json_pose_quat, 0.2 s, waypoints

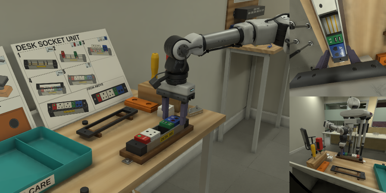R 648 180 854, 1 1 -100, 94 35 1, 54. Base. Camera -115 748 1281, 80 -48 -35, -51 -86 1
{"arm": {"position": [0.648, 0.180, 0.854], "rotation": [0.002, 0.570, 0.821, 0.005], "gripper": 0.054}, "base": [0.000, 0.000, 0.000]}

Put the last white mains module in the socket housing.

{"arm": {"position": [0.649, 0.180, 0.867]}}
